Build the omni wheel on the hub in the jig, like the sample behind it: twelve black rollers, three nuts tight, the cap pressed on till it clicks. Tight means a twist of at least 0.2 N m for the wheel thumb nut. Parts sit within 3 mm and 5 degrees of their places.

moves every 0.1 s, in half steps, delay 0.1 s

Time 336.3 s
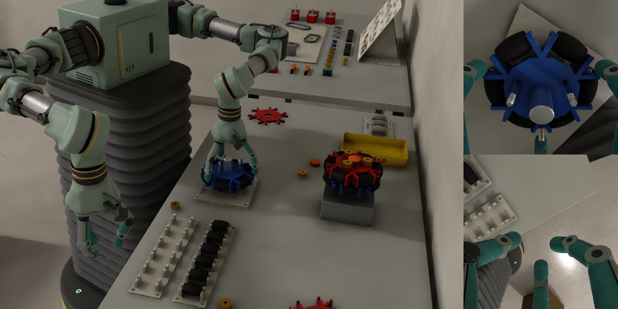C529 R439659449500600500403500474035t500466646i518511647m482511647e386594497 L500682563500600501430500428133t500575647i564463647m435463646e530616627

L533422566
L555432597
L569448625e554468625
L581464647e556480651
L588474661e549490666
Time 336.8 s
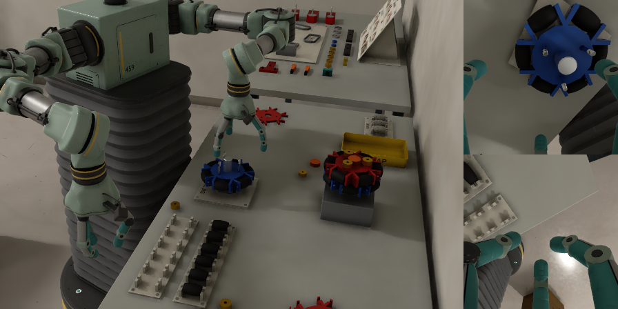C529 R439659449500600500403501474035t500466646i518511647m482511647e386594497 L507670575500600500430500428133t500575647i564463647m435463646e536607640

L591480666500500500500
L594482670
L593486671
L593486671
L593486671
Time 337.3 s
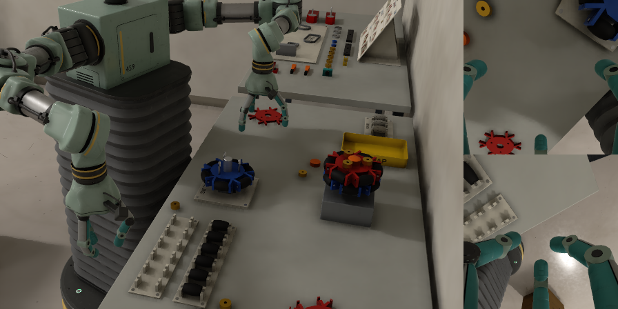C529 R439659449500600500403500474035t500466646i518511647m482511647e387594497 L525666605500600500430500428133t500575647i564463647m435463646e544604674

L594486670
L594486670
L594486670
L593486671
L594484670
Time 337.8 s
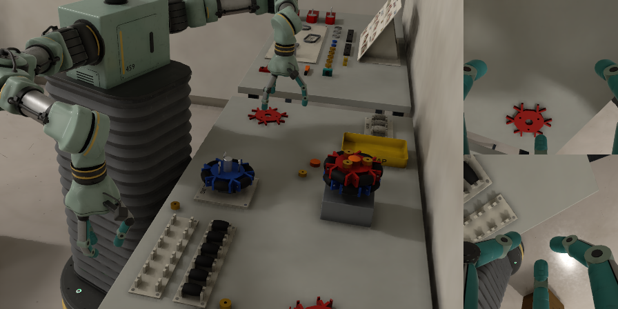C529 R439659449500600500403501474035t500466646i518511647m482511647e387594497 L542664637500600500430500428133t500575647i564463647m435463646e538603708

L593486671
L594486670
L594486670
L594486670
L592486667
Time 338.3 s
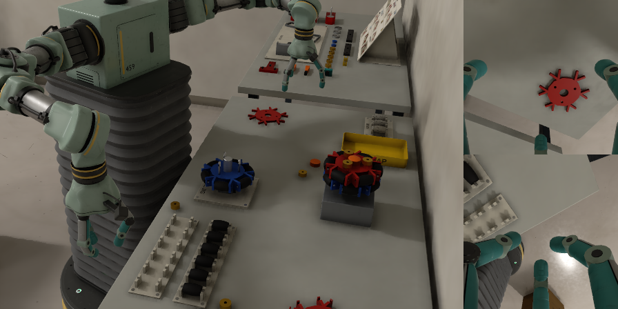C529 R439659449500600500403500474035t500466646i518511647m482511647e387594497 L560661668499600500430499428133t500575647i564463647m435463646e526604730

L588486663
L579488646
L566488626
L551490595501500498500
L535492567
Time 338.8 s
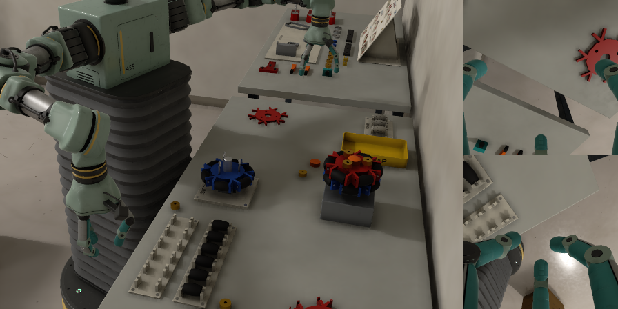C529 R439658449500600500403500474035t500466646i518511647m482511647e387594497 L577659697499600500430499428133t500575647i564463647m435463646e519606738

L519494538
hold
L501496507
hold
hold
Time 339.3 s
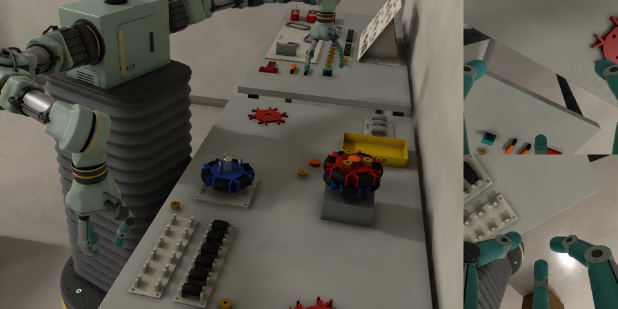C529 R439659449500600500403500474035t500466646i518511647m482511647e387594497 L581659706500600500431500428133t500575647i564463647m435463646e519606739

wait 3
L498496499
hold
hold
B500498502
B499492510
B498483521
R494498498500500500500 B498473532
L492492494 B498464542
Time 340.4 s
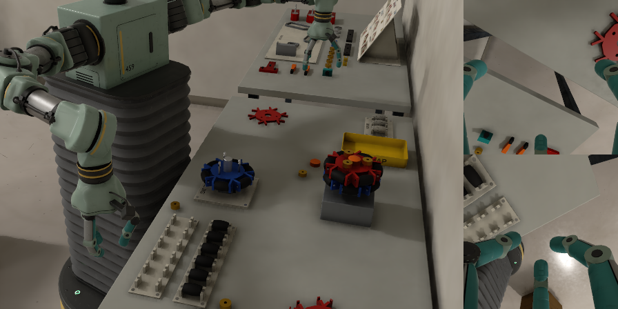C529 R443658449500600500404500472035t500466646i518511647m482511647e389594494 L578659709499600500432499426133t500575647i564463647m435463646e514606739

R493502495 B497456552
B497449562
B497442570
B498437576
B498433580
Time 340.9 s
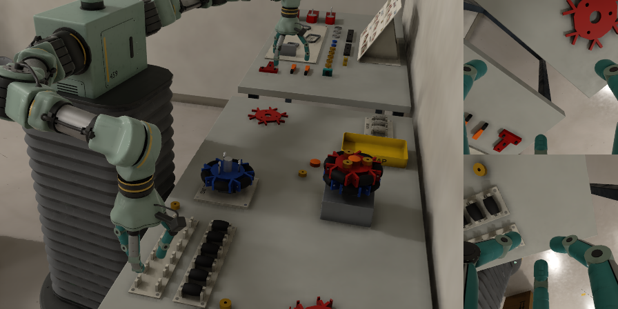C529 R464658438500600500411500454035t500466646i518511647m482511647e403595474 L548659719500600500448500415133t500575647i564463647m435463646e480606738

B498430584
B497429586
B497429586
B498430584
B498432581
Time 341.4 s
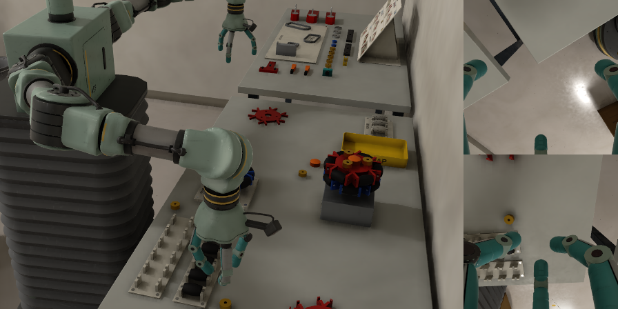C529 R500659432500600500428500430035t500466646i518511647m482511647e432594449 L500658725500600500474500403133t500575647i564463647m435463646e430606724

B498436577
B497441571
B497447563
B497455554
B498463545
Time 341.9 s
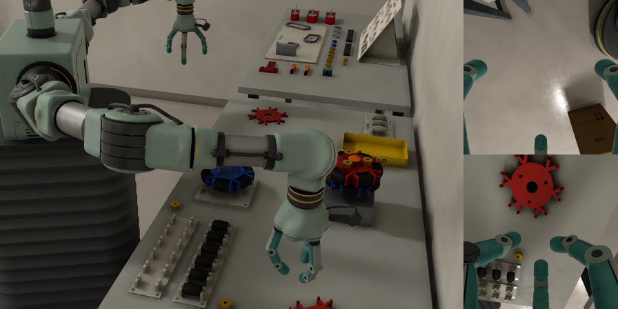C529 R534659435500600500449500414035t500466646i518511647m482511647e463594434 L457658718500600500500500400133t500575647i564463647m435463646e390606699

B498471535
B498480524
B499490512
hold
hold
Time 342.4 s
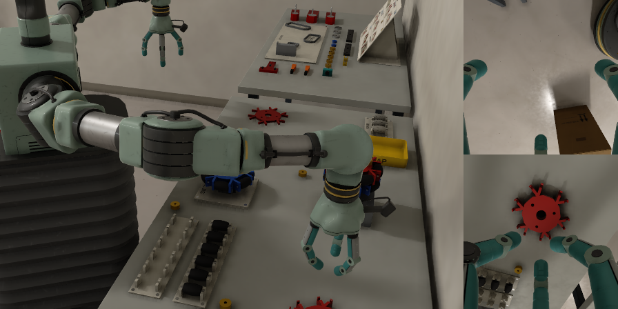C529 R548659439500600500459500409035t500466646i518511647m482511647e477594430 L440658712500600500511500401133t500575647i564463647m435463646e375606685

hold
hold
hold
R498514495500504500500t500506500i506503499m494503499
R499530497500508500500t500497500i514508499m486508499
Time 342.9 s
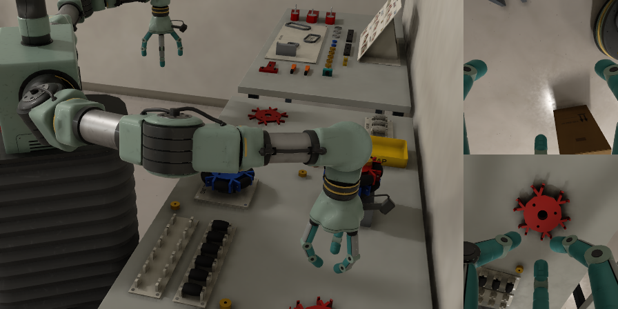C529 R547658440500600500459500409035t500466646i518511647m482511647e477594430 L440659713500600500511500401133t500575647i564463647m435463646e375606685

R498560499500518500500t500488500i521512500m479512500
R498588499500526500500t500478500i524514500m476514500
R499610497500532500500t500475500i525514500m475514500
R500622496500536500500t500481500
R500626496501536498500
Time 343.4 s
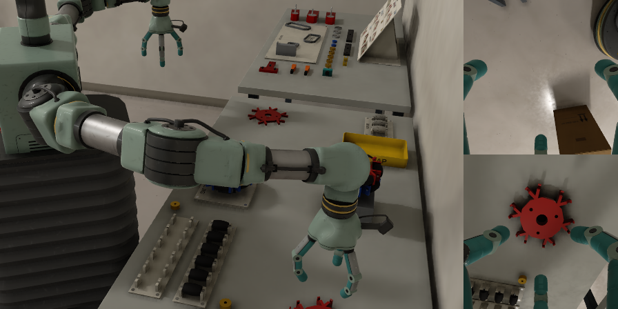C529 R547670440500600500449500414087t500448647i544526647m456526647e478600430 L440659713500600500511500401133t500575647i564463647m435463646e375606685

R500622496501536498500
R499602497501530498500t500499500
R499576497501522498500
R498544499501514498500
hold
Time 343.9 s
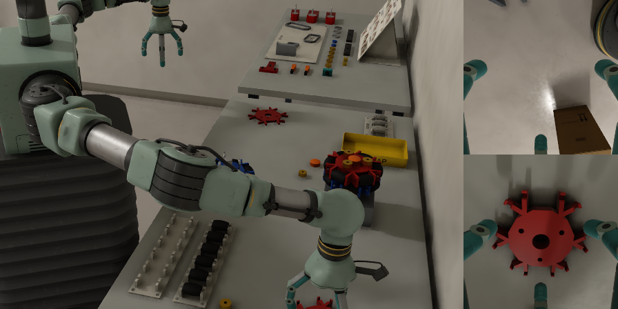C529 R548691439500600500432500427109t500437647i554531647m446531647e481611431 L440659712500600500511500401133t500575647i564463647m435463646e375606685

hold
R497500501
hold
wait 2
R496500498
R496504498
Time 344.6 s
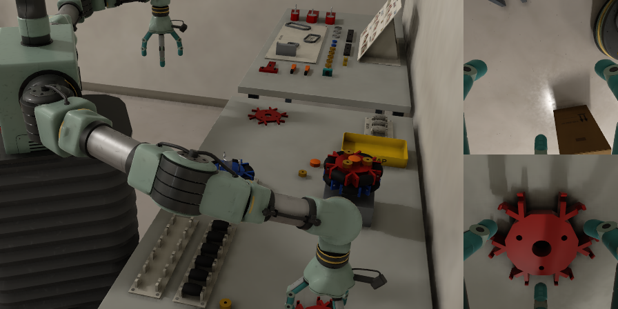C529 R548694439500600500429500429109t500437647i554531647m446531647e481613432 L440659712500600500511500401133t500575647i564463647m435463646e375606685

R494508500
R494510500
R496512500
R496514498
R498514499
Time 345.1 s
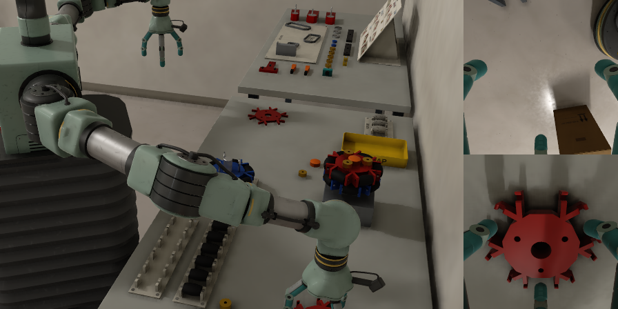C529 R547696439500600500429500429109t500437647i554531647m446531647e481613431 L440659712500600500511500401133t500575647i564463647m435463646e375606685

R498514499
R498512499
R498510499499500502500
hold
hold
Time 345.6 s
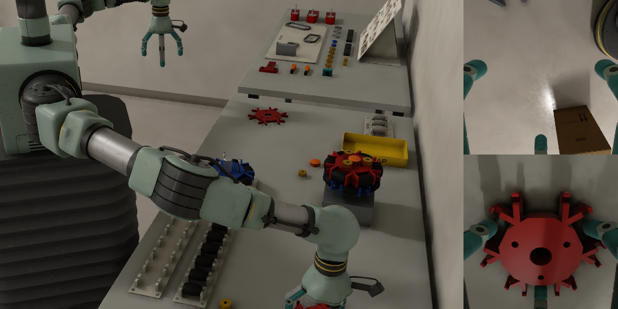C529 R547699439500600500429500429109t500437647i554531647m446531647e481615432 L440659712500600500511500401133t500575647i564463647m435463646e375606685

R496498498500500500500
R496498498
hold
hold
hold
hold
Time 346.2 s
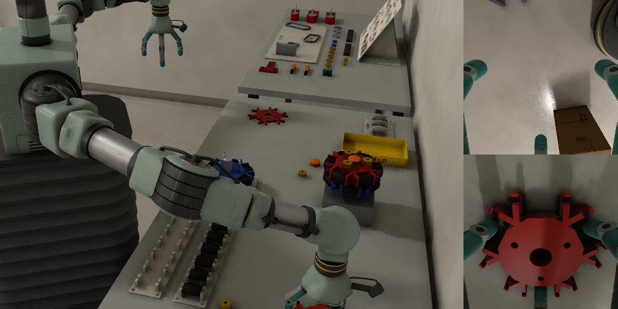C529 R547699439500600500429500429109t500437647i554531647m446531647e482615433 L440659712500600500511500401133t500575647i564463647m435463646e375606685

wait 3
R498498499t500510500i493496500m507496500
Rt500513500i490494500m510494500
Ri490494500m510494500
R498498499t500506500i496498500m504498500
Rt500493500
Rt500504499i485492498m515491498
Rt500517498i471483493m530483493
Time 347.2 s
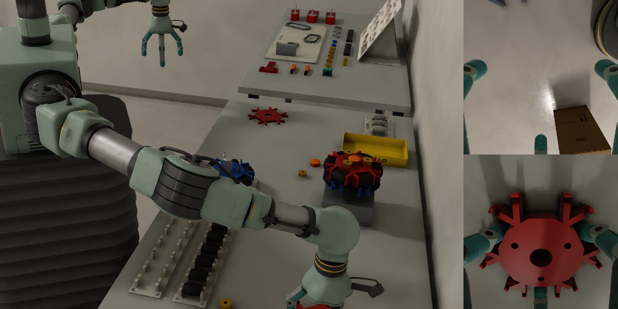C529 R547700439500600500429500429090t500447647i546526647m454527647e482615433 L440659712500600500511500401133t500575647i564463647m435463646e375606685

Rt500528495i462479487m538479487
Rm537480488
Ri463481488
Rm536481489
Rt500525496i464482489
Ri465482489m535482489
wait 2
R498488499
R497478501
R494460510500502500500
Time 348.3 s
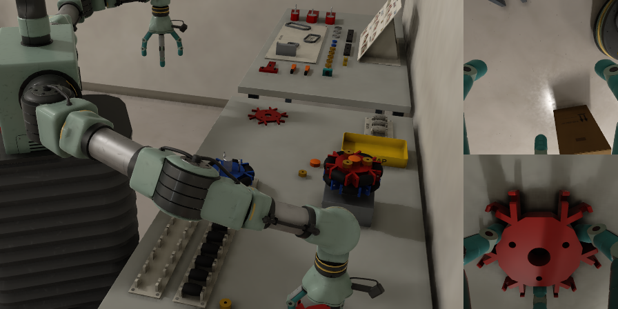C529 R547699439500600500429500429086t500447646i544524646m456524646e482615433 L440659712500600500511500401133t500575647i564463647m435463646e375606685

R488444523500506500500
R476432551500512500500
R466428581500520500500
R452434614500528500500t500524497i465483490m534483490
R442444643500534500500
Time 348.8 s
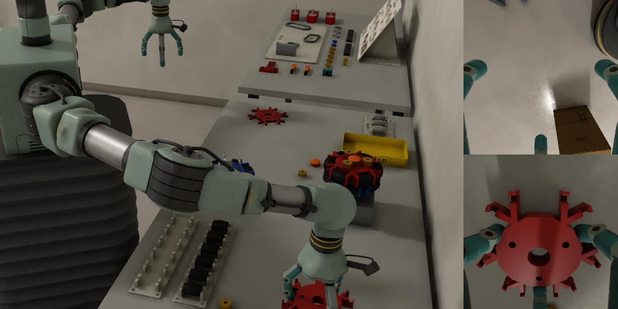C529 R544689446500600500425500434086t500447646i544524646m456524646e479610430 L440659712500600500511500401133t500575647i564463647m435463646e375606685

R436454662500538500500e511470515
R432460673502540501500e523474529
R430462677502542501500e530472541
R428462676502542501500
R428462676502544501500
